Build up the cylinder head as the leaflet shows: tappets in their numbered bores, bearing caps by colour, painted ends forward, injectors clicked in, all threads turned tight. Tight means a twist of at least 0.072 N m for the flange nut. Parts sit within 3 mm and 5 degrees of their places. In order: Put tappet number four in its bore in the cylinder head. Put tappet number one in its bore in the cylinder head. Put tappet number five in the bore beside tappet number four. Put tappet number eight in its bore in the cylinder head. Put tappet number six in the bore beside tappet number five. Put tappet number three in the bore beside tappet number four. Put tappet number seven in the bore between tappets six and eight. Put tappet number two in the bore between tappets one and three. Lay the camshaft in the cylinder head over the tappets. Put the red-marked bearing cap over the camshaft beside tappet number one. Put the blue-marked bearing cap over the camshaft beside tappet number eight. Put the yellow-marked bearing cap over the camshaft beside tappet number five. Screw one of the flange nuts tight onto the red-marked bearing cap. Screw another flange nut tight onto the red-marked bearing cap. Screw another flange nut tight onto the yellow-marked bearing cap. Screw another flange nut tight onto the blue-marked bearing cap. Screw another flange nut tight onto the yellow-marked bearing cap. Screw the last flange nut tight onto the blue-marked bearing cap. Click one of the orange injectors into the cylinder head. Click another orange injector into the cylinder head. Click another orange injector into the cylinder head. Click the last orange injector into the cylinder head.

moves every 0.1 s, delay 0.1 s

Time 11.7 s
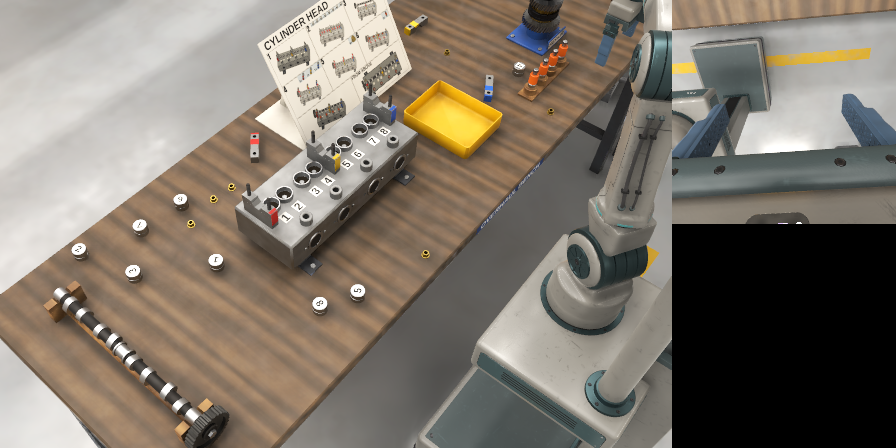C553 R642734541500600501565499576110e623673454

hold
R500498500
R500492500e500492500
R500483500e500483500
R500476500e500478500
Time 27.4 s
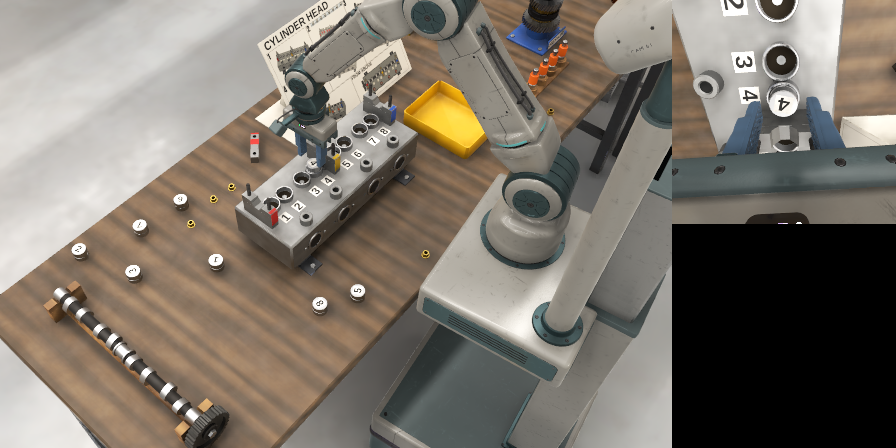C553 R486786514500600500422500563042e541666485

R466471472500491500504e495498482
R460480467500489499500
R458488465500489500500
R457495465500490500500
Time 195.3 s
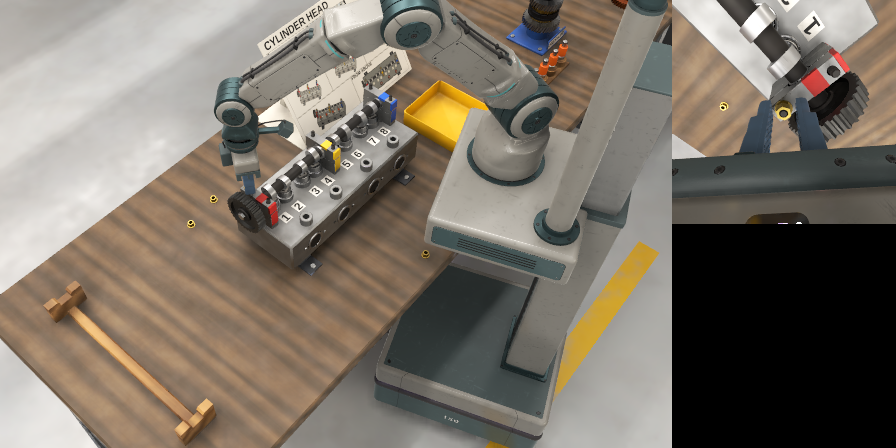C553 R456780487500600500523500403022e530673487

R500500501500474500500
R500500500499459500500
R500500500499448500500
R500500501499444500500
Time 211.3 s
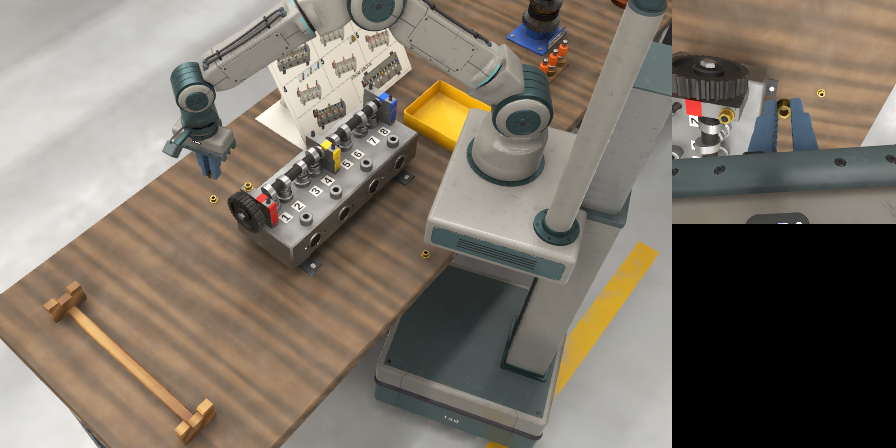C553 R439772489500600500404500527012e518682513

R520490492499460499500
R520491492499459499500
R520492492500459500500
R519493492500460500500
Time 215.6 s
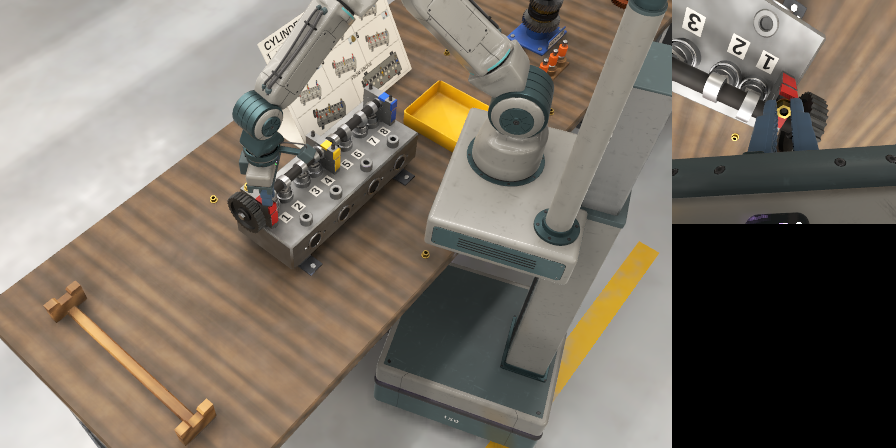C553 R466779478500600500467500405012e527673521

R500501500501557500500
R500501500501557500500
R500501500501557500500
R500501500501557500500
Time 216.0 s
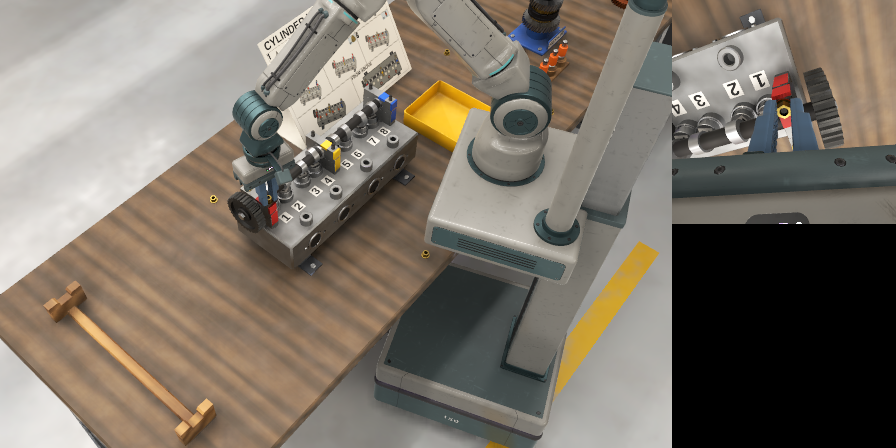C553 R466779477500600500413500451012e529671515

R500501500501557500500
R500501501501557500500
R500501501501557500500
R501501501501557500500
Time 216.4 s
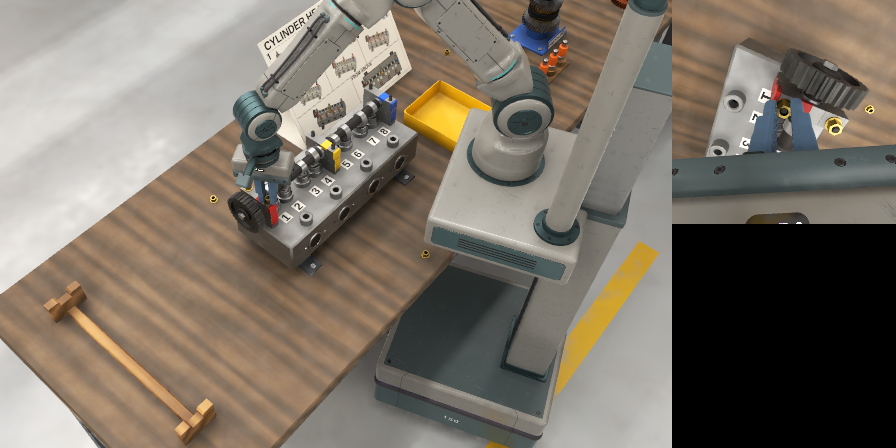C553 R466779477500600500405500531012e531669508

R501501501501557500500
R501501501501557500500
R501501501501557500500
R501501501501557500500
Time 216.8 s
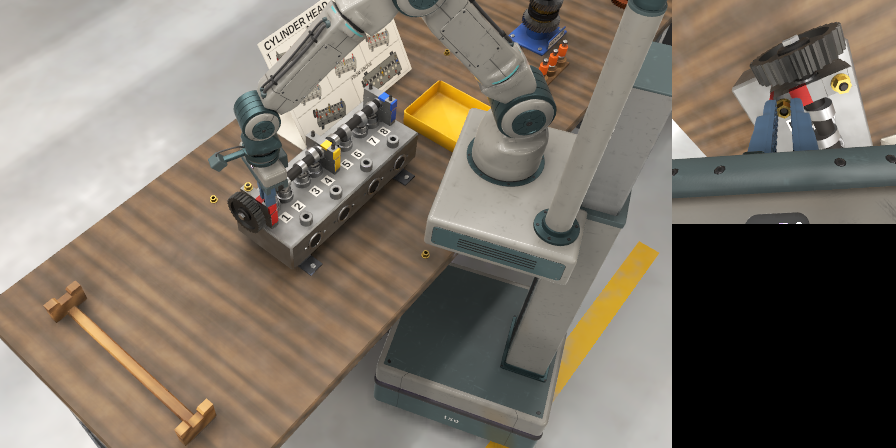C553 R466779478500600500469500595012e533668499

R501501501501557500500
R501501501501557500500
R501501501501557500500
R501501501501557500500
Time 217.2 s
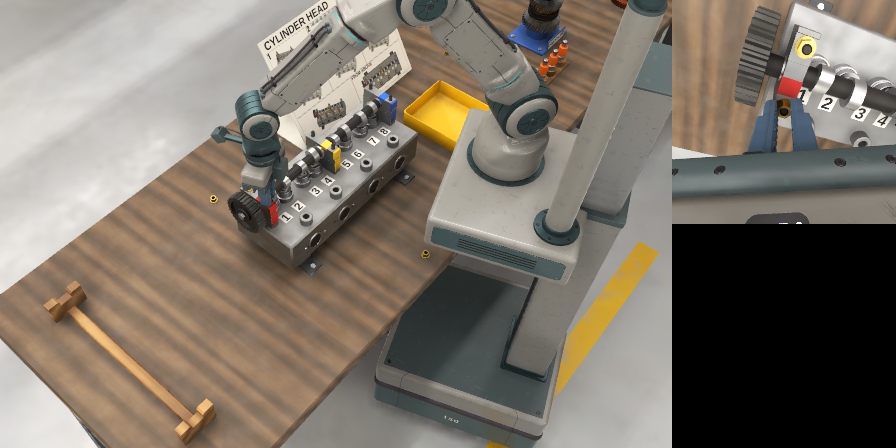C553 R466779478500600500549500587012e535668492

R501501501501557500500
R501501501501557500500
R501501501501557500500
R501501501501558500500
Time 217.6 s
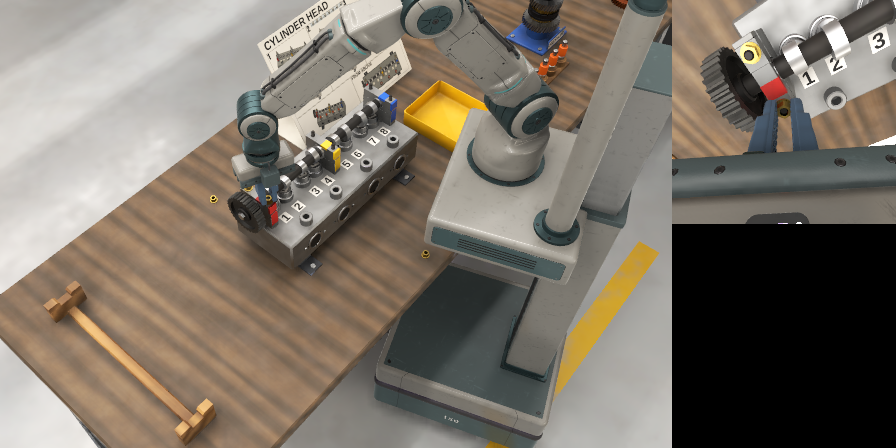C553 R466779478500600500598500522012e537668485

R502501501501558500500
R502501500501557500500
R502501500501557500500
R501501500501555500500
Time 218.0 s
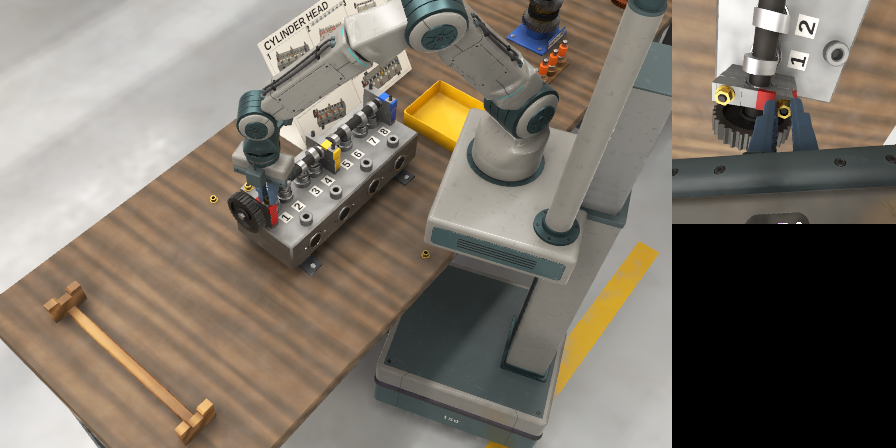C553 R466779478500600500582500442012e538670478

R501501501501546500500
R501501501500535500510
R501501501500520499500
hold
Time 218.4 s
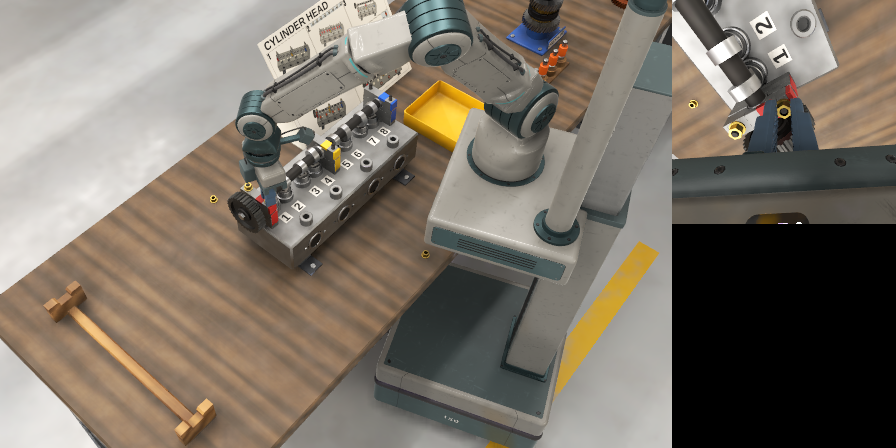C553 R466779478500600499537500407020e539671474

hold
R500500500500498501500
R500500500500487501500
R500500500500474500500
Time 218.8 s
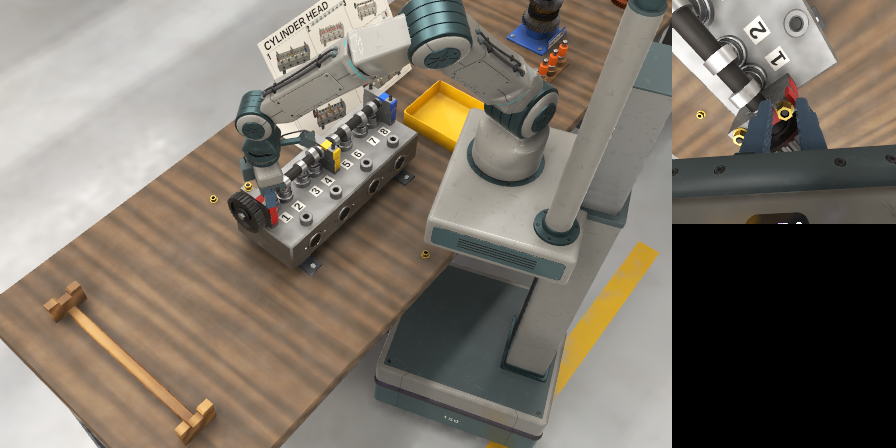C553 R466780478500600500532500405022e539672473

R500500500500459500500
R500500500500449500500
R500499501500444500500
R500499501499443500500
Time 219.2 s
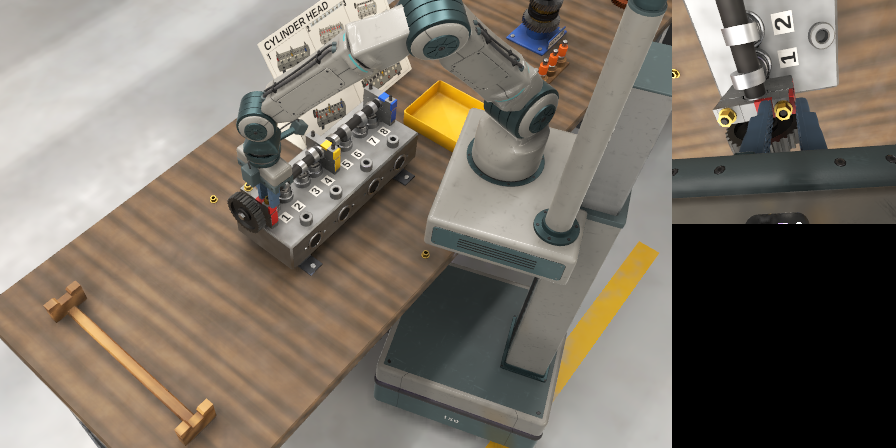C553 R466780478500600500583500444022e538669480

R500500500499443499500
R500500500499443499500
R499500500499443500500
R499499500499443500500
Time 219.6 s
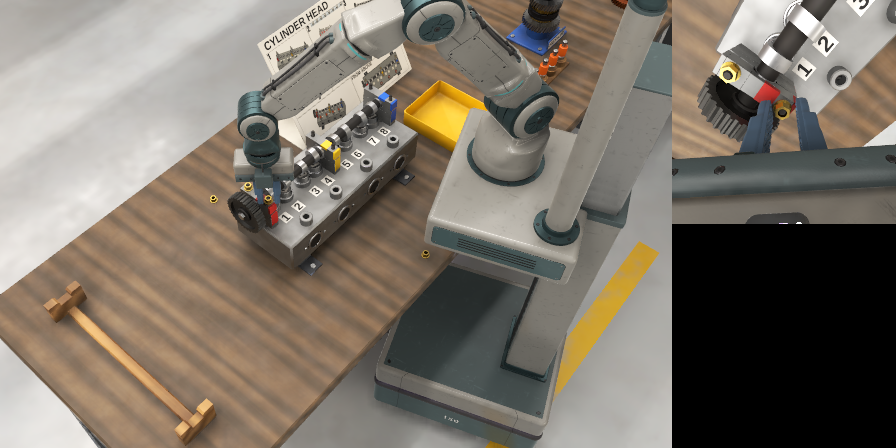C553 R466780478500600500599500513022e536668486

R500500500500443500500
R500500500500443500500
R500500500499443500500
R500500500499443500500
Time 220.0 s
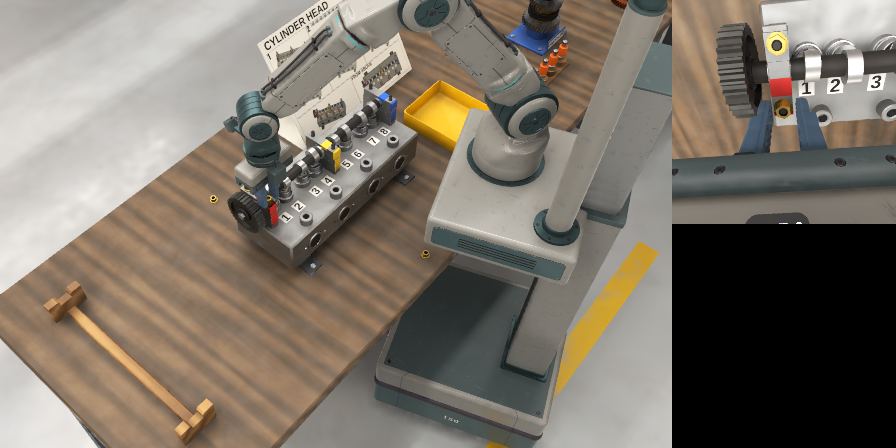C553 R466780478500600500557500582022e535668493

R500500500500443500500
R500500500500443500500
R500500500500443499500
R500500500500443499500
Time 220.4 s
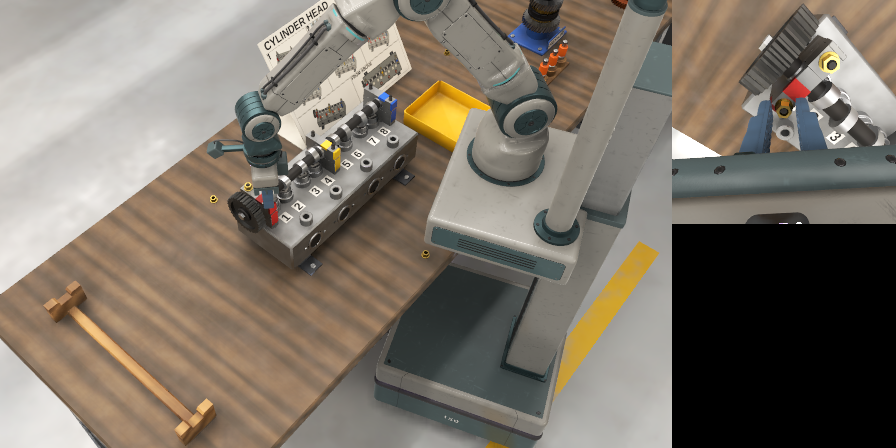C553 R466780478500600500478500598022e533668500

R500500499499443500500
R500499500499443500500
R501499501500443500500
R501500500500443500500
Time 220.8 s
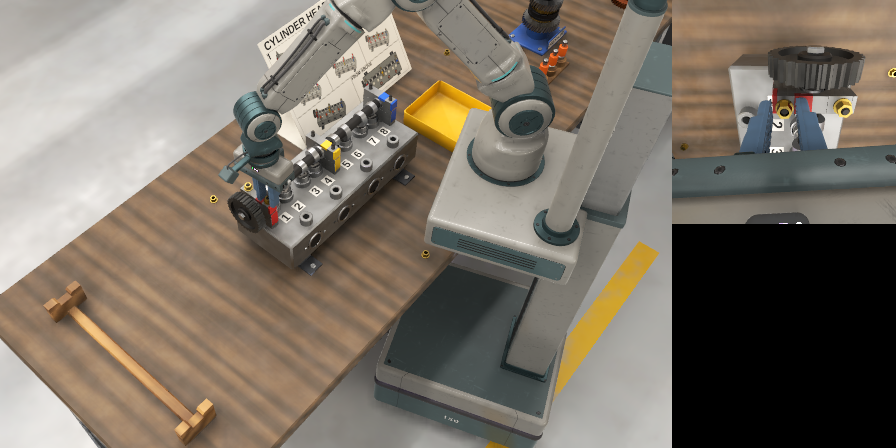C553 R466780478500600500413500549022e531669507

R501500500500443500500
R500500500499443500500
R500500500499443499500
R500500500500443499500
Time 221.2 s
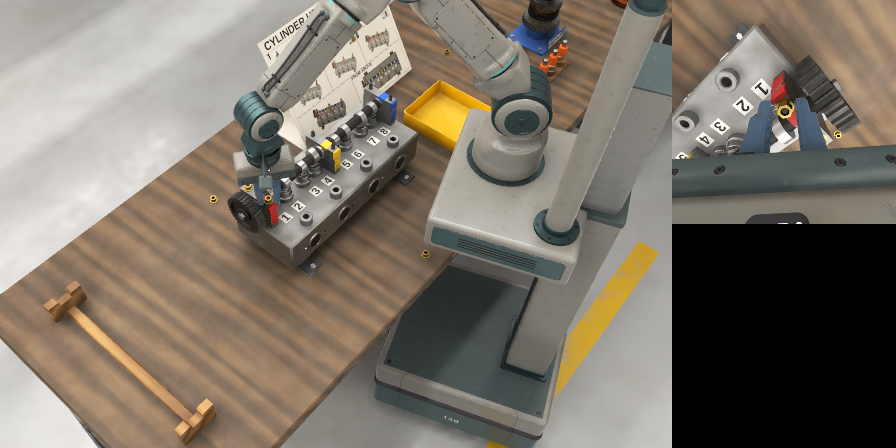C553 R466780478500600500409500459022e528671516

R500500500500443500500e495506514
R500500501499443500500
R500500501500443500500
R500500501500444500500
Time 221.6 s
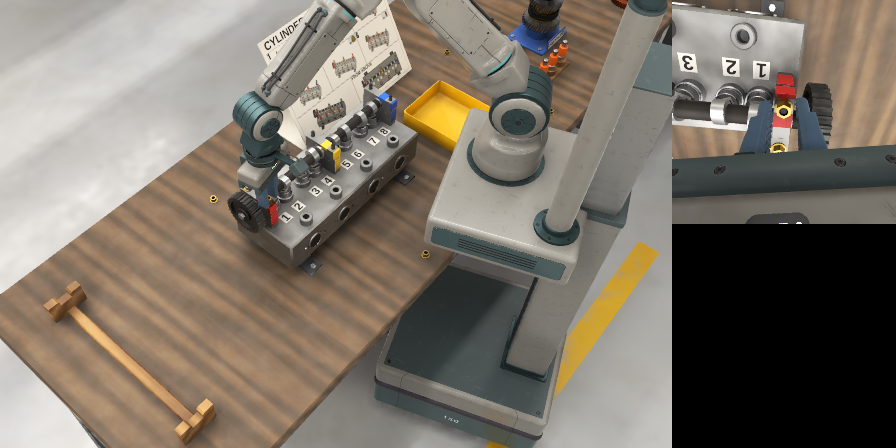C553 R467780478500600500469500405022e526674523

R500500500500453500500
R500500500499465500500
R500500500499481500500
R500500500500493500500
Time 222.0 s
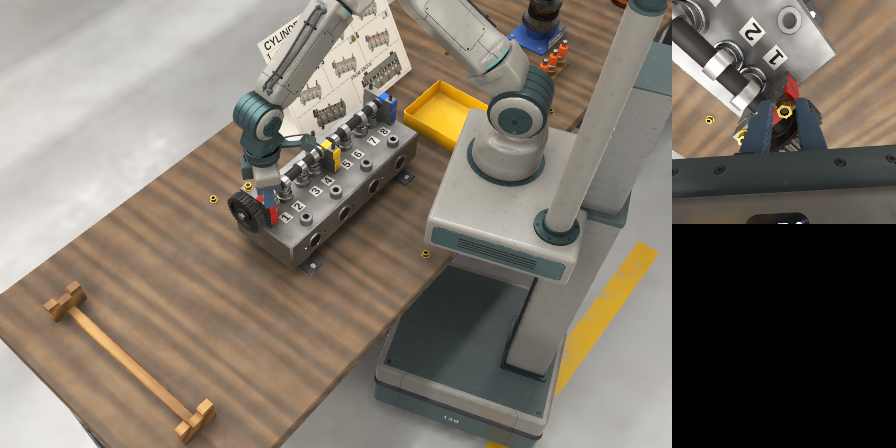C553 R466780478500600500529500404022e525677528

hold
R500500500500500500484
hold
hold
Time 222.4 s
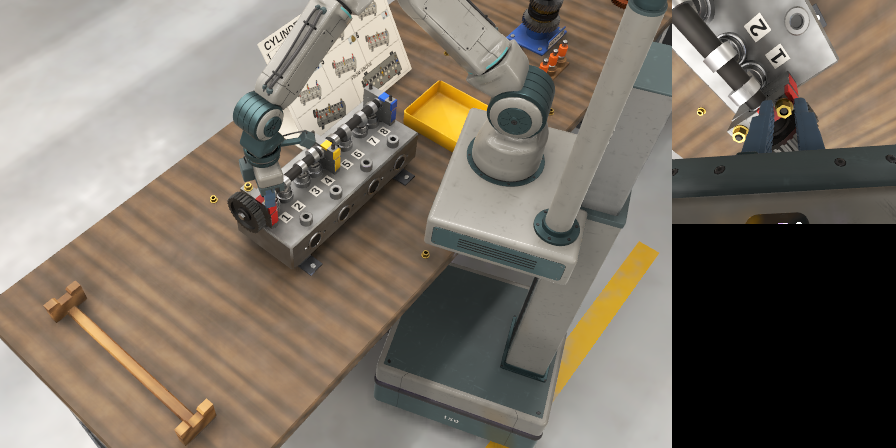C553 R466780478500600500532500405012e524677528

hold
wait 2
R500500500500513500500
R501500500500528500500
R501500500500542500500
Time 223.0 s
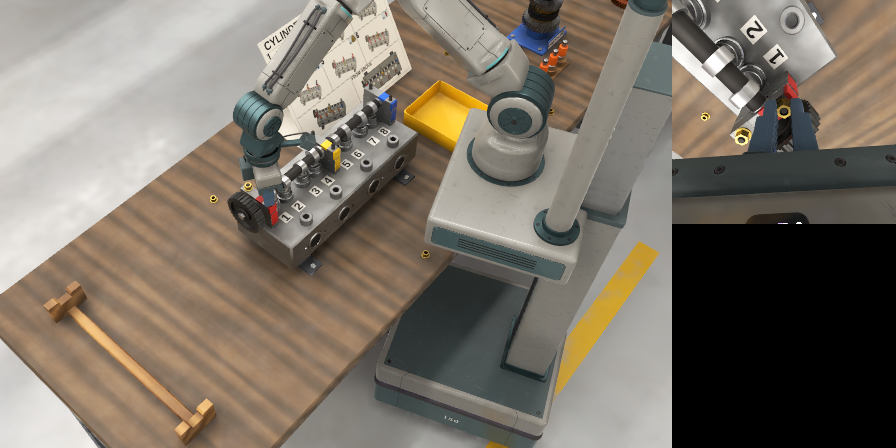C553 R466780478500600500513500401012e525676526

R501500500501551500500
R501500500501556500500
R501500500500557500500
R501500500500557500500
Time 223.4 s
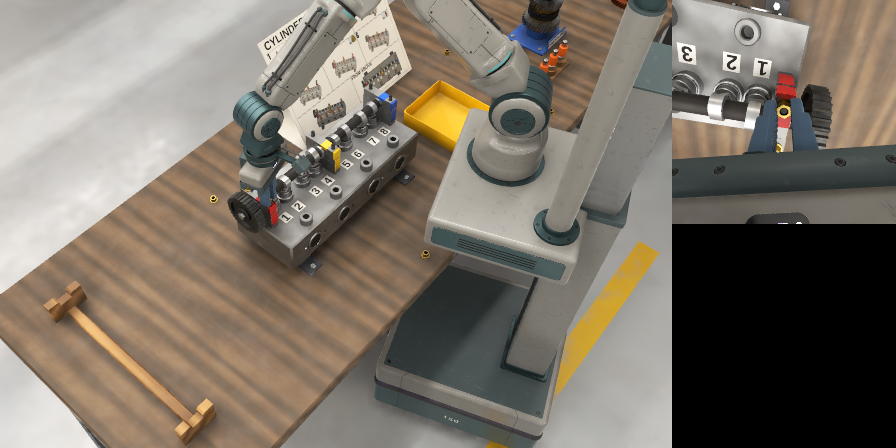C553 R466780478500600500440500420012e528672519

R501500500501557500500
R501500500501557500500
R501500500500557500500
R500500500500557500500
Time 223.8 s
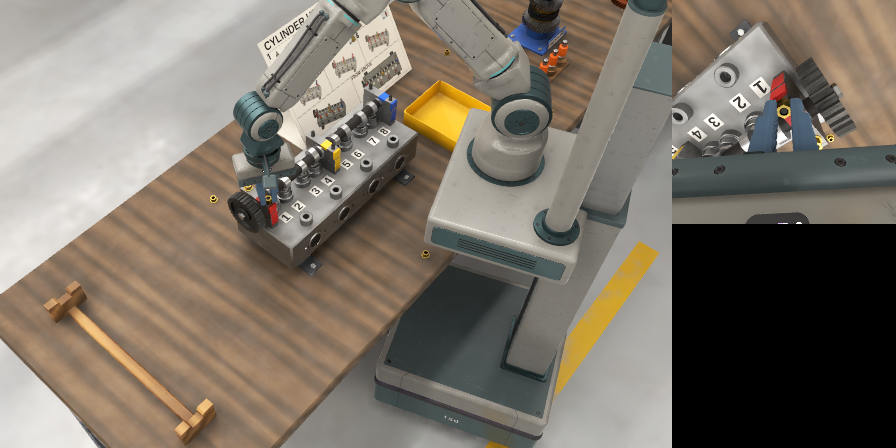C553 R466780478500600500402500480012e529670513

R500500500501557500500
R500500500501557500500
R500500500500557500500
R500500500500557500500
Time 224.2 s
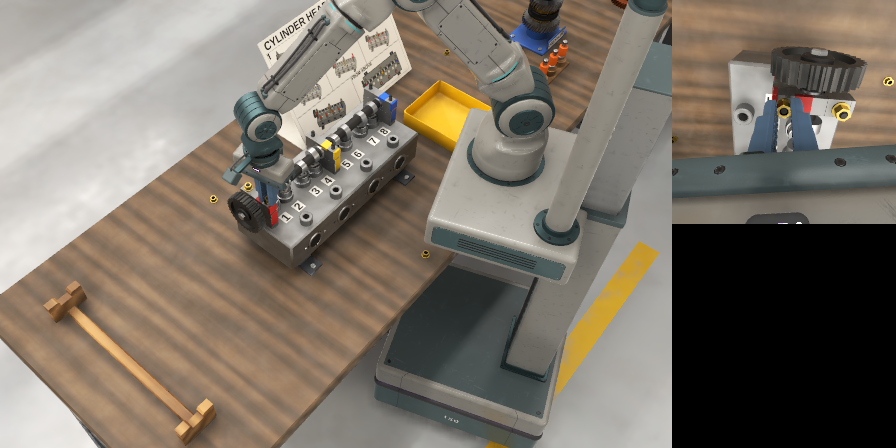C553 R466780478500600500426500567012e532668504

R500500500500557500500
R500500501500557500500
R500501501501557500500
R501501501501557500500
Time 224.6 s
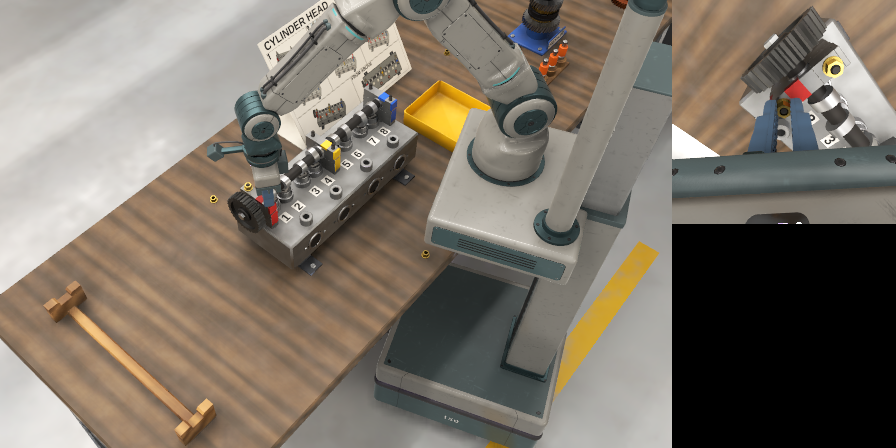C553 R466780478500600500500500600012e534668497

R501501501501557500500
R501501501501557500500
R501501501501557500500
R501501501501557500500
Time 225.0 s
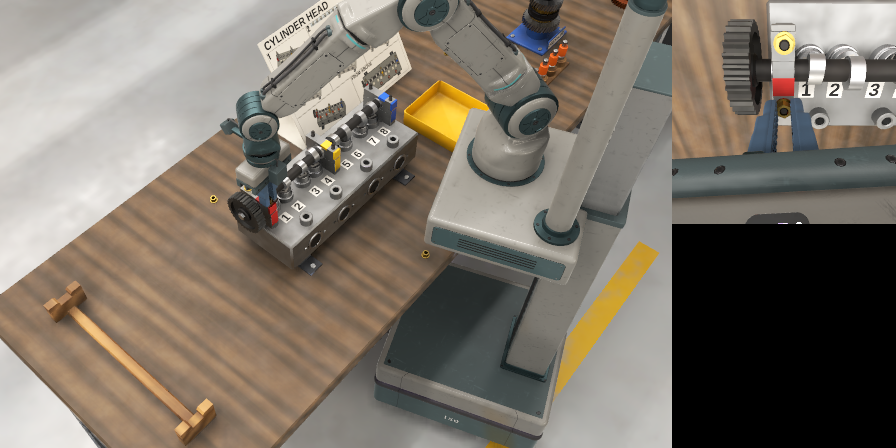C553 R466780478500600500566500575012e535668492

R501501501501557500500
R501501501501557500500
R501501501501557500500
R501501501501557500500
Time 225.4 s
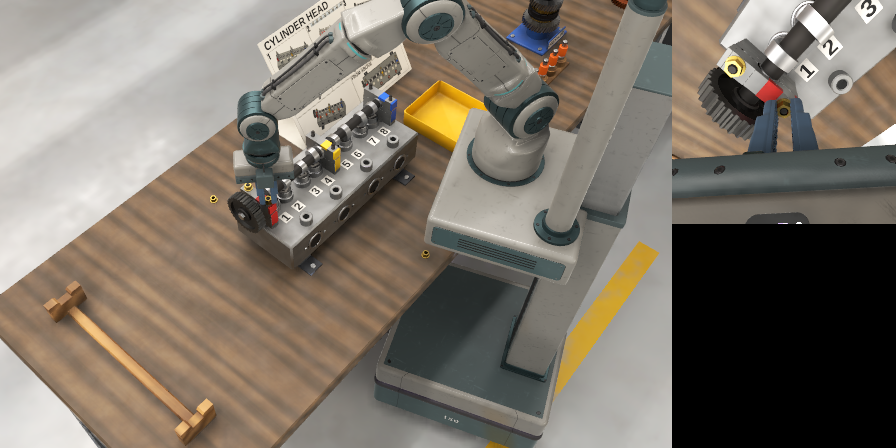C553 R466780478500600500600500491012e537669483

R502501501501557500500
R502501501501557500500
R502501501501556499500
R502501501501547499500
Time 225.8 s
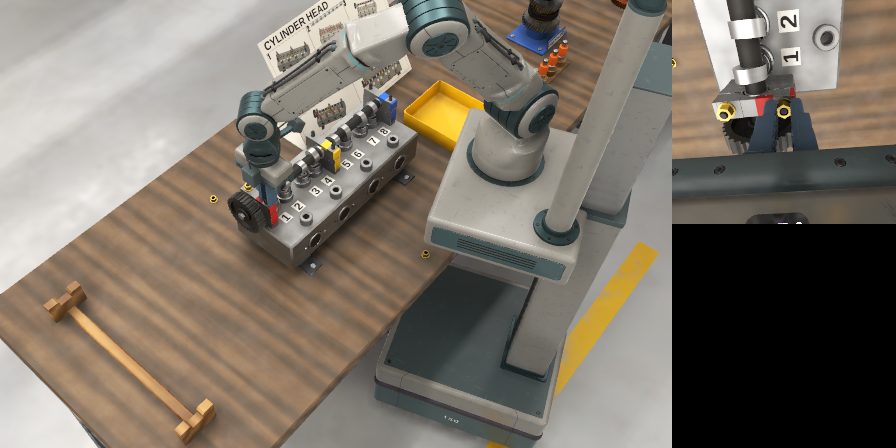C553 R466780478500600499561500420012e539671476

R502501501501535499510
R502501501501519500500
R501500501500507500500
hold
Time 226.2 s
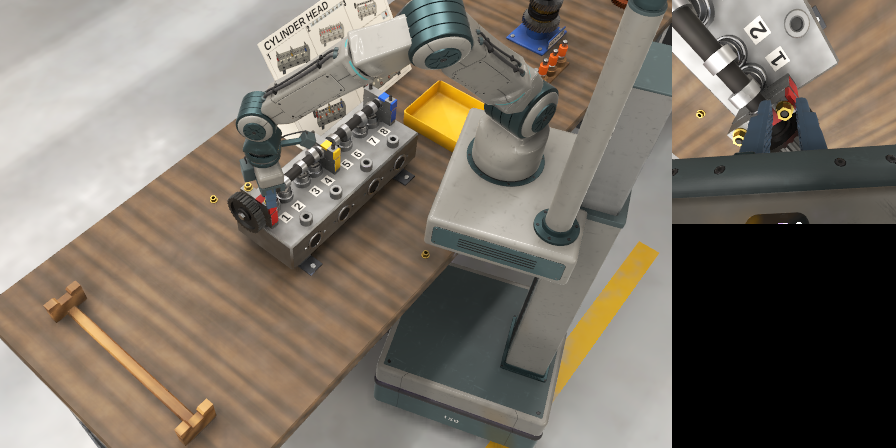C553 R467780478500600500531500405022e539672473

R500500500500498500500
R500500500500487500500
R500500500500473500500
R500500501500459500500
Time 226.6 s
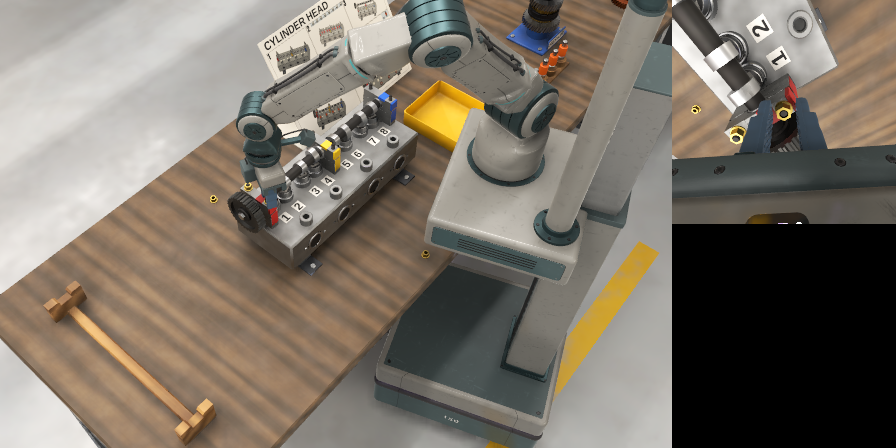C553 R466780478500600500548500413022e539671475

R500500500500449500500
R500500500500444500500
R499499500499443500500
R500500501499443499500
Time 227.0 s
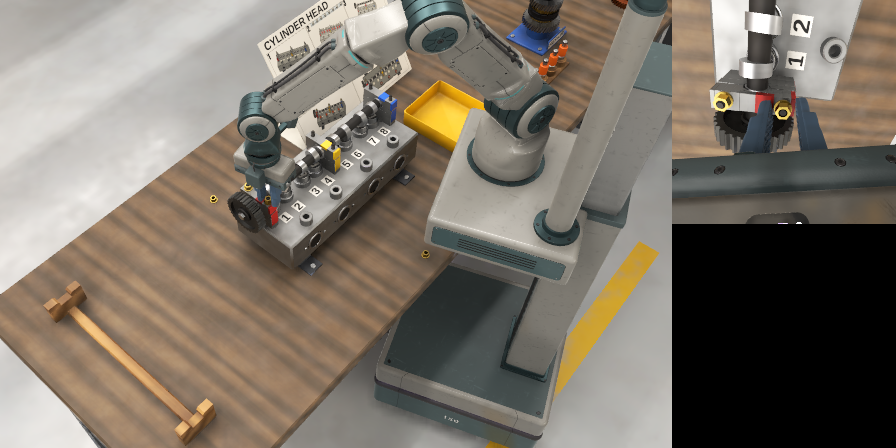C553 R466780478500600500596500472022e537669482

R500500500500443499500
R500500500500443500500
R499499500499443500500
R499499500499443500500
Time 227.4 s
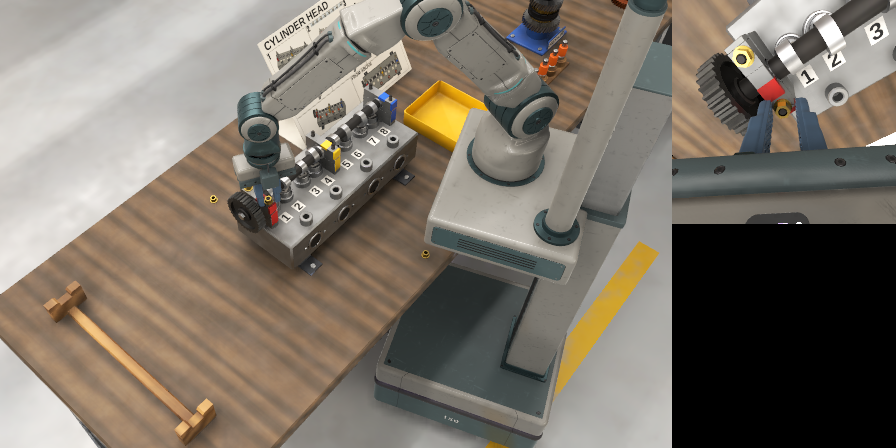C553 R466780478500600500590500543022e536668487

R500500500499443500500
R501500500500443500500
R500500500500443499500
R500500500500443499500
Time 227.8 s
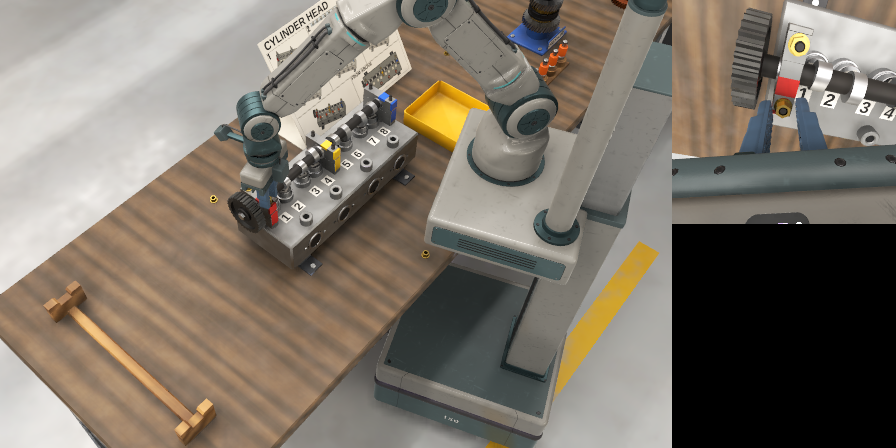C553 R466780478500600500519500598022e534668496

R500500500499443500500
R500500500499443500500
R500500500500443500500
R500500500500443500500
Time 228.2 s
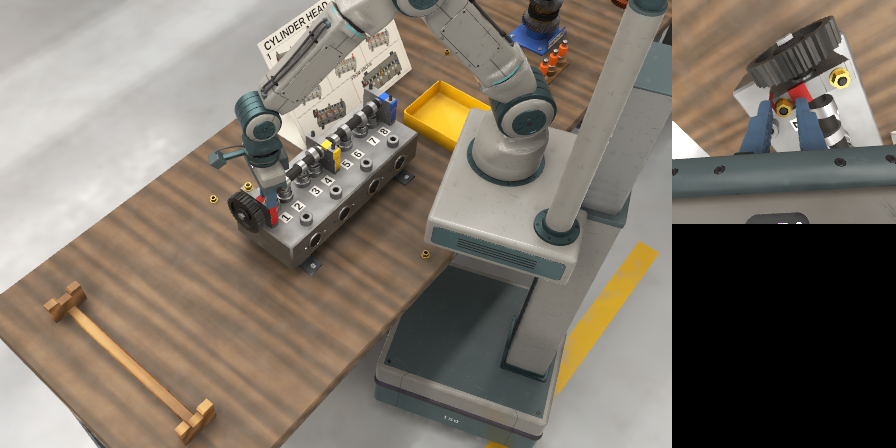C553 R466780478500600500440500580022e532668503

R500500500500443499500
R501500500500443499500
R500500500499443500500
R500500500499443500500
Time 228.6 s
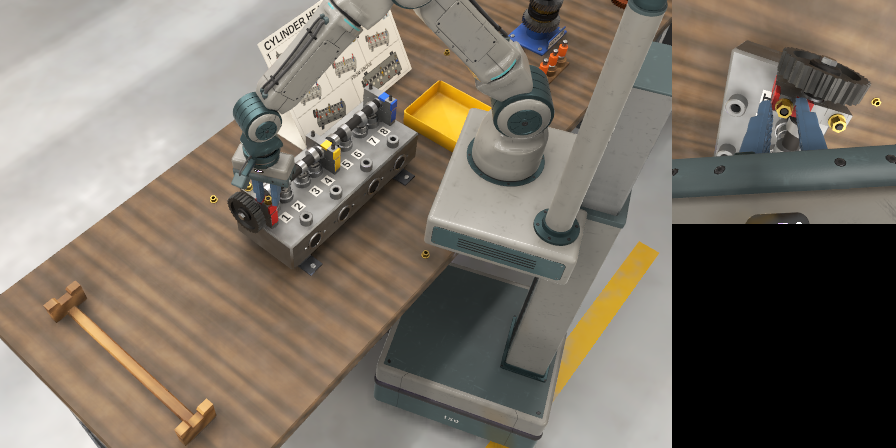C553 R466780477500600500400500510022e530670510

R501500500500443500500
R500500500500443500500
R500500500500443500500
R500500501499443500500
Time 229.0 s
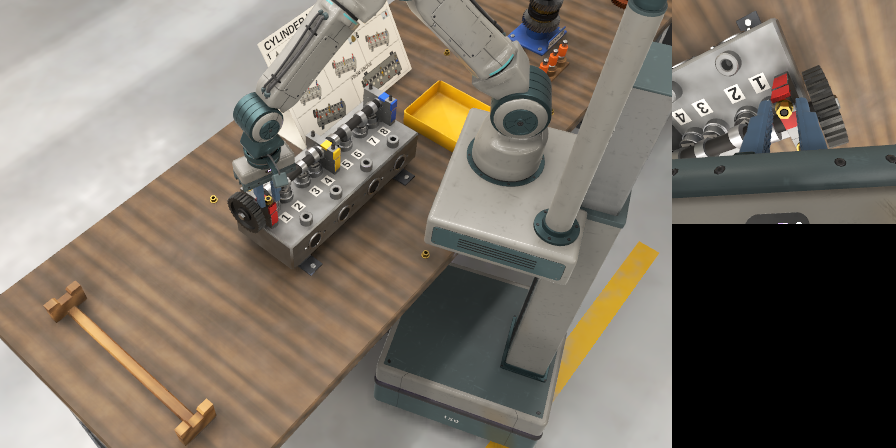C553 R466780478500600500419500441022e528671516

R500499501499443499500e495507516
R500500500500443499500
R500500500500445500500
R500500500500453500500
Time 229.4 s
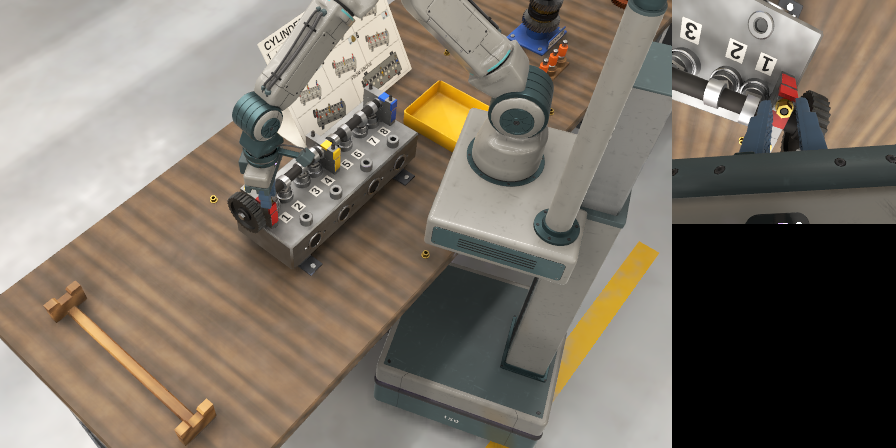C553 R466780477500600500489500401022e526675523

R500499501500465500500
R500500500499481500500
R500500500499493500500
R501500500500499500500
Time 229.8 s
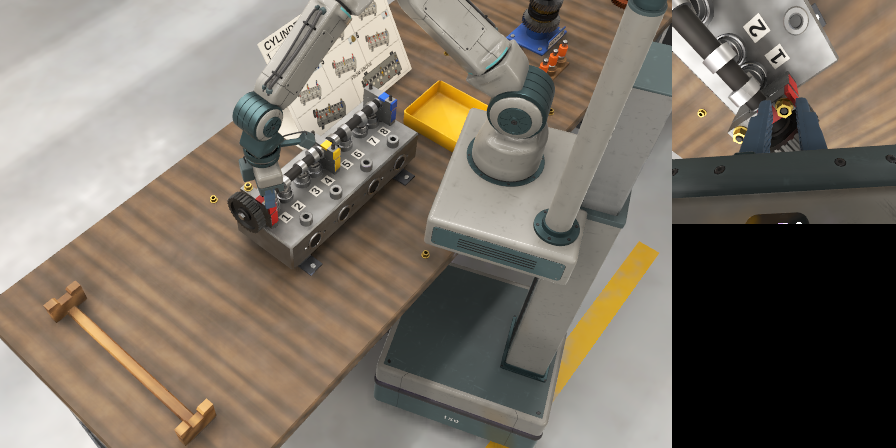C553 R466780478500600500531500405022e524677528

R501500500500500500484
hold
hold
hold
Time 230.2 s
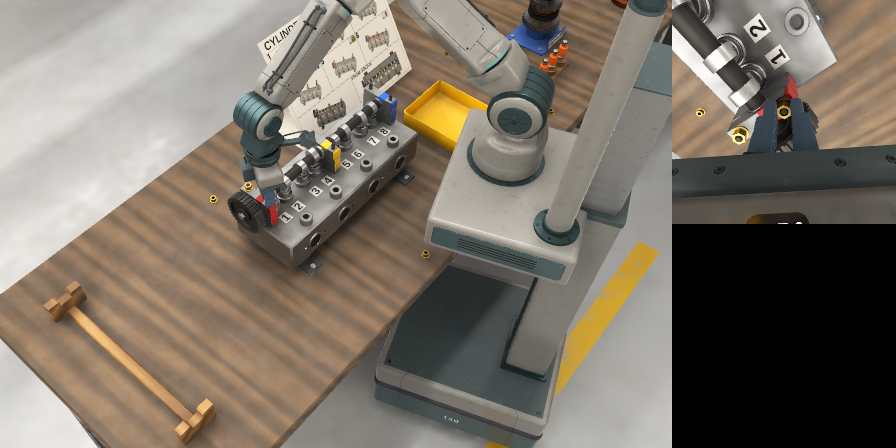C553 R467780478500600500532500405012e524677528

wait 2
R500500500500513500500
R500500500500528500500
R500500500501542500500
R500500500501551500500
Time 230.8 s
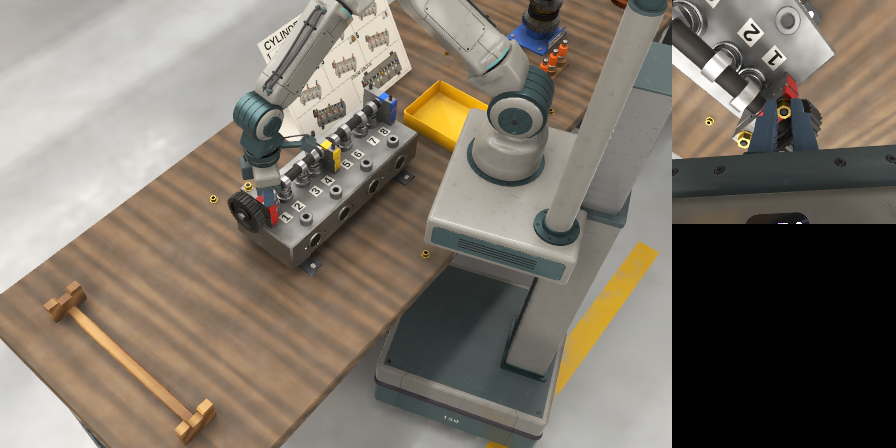C553 R467780478500600499506499400012e526675524

R500500500500555500500
R500500500500557500500
R500500500501557500500
R500500500501557500500
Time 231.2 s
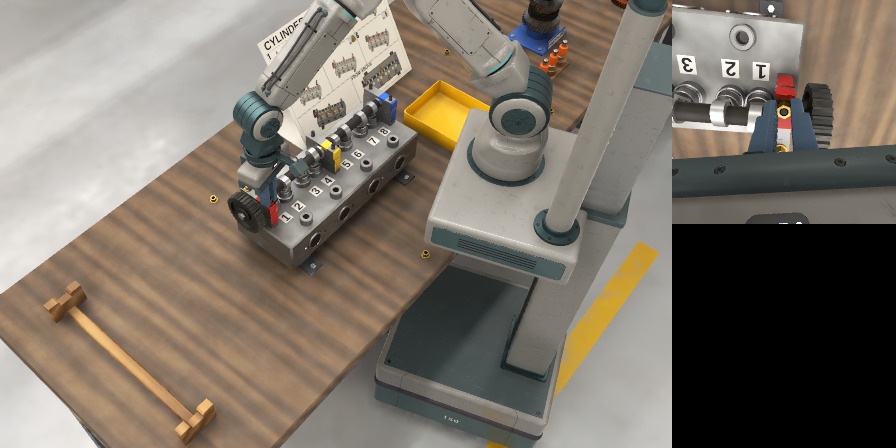C553 R466780478500600499432500427012e528672517

R500500500501557500500
R500500501501557500500
R500500501501557500500
R500500501501557500500
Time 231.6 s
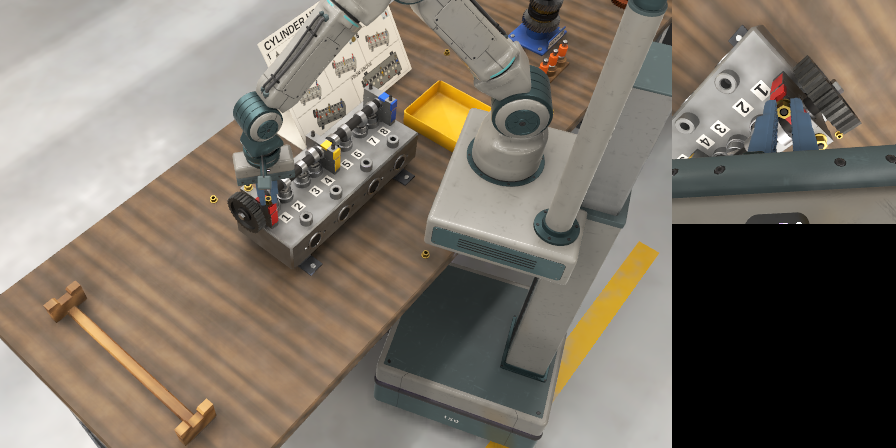C553 R466780477500600499400500501012e530669509

R500500501501557500500
R501500501501557500500
R501500501501557500500
R501501501501557500500
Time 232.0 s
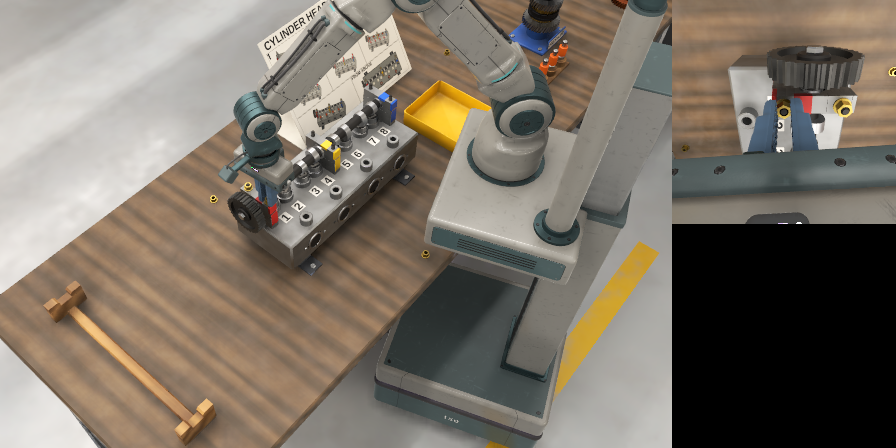C553 R466780477500600500433500574012e532668502

R501501501501557500500
R501501501501557500500
R501501501501557500500
R501501501500557500500
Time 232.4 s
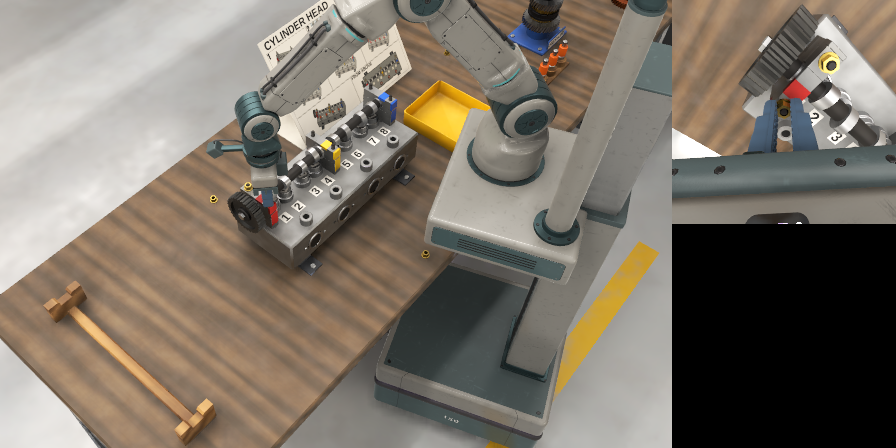C553 R466780478500600500500500600012e534668497

R501501501500557500500
R501501501501557500500
R501501501501557500500
R501501501501557499500
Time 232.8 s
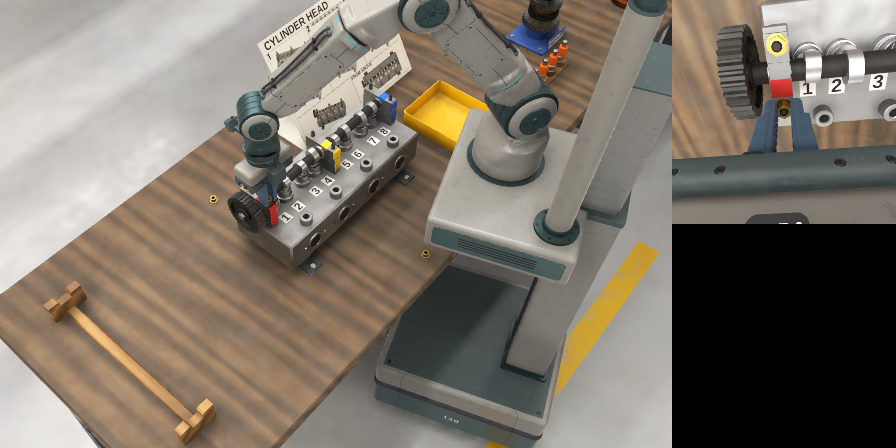C553 R466780478500600500580501559012e536668489

R502501501501557499500
R502501500501557500500
R502501500501557500500
R502501500501557500500
